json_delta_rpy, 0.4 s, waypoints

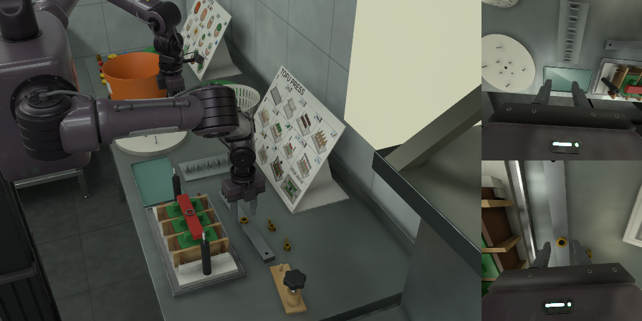R 503 -46 46, 0 0 -100, 100 7 0, 44. L 408 280 231, 0 -1 -100, 0 -100 1, 40. Base. Camera 124 -1076 1008, 28 77 -58, 94 -35 -2

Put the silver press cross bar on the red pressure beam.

{"right": {"position": {"x": -0.1, "y": -2.9, "z": -32.3}}, "left": {"position": {"x": 0.2, "y": -0.2, "z": 0.0}}}
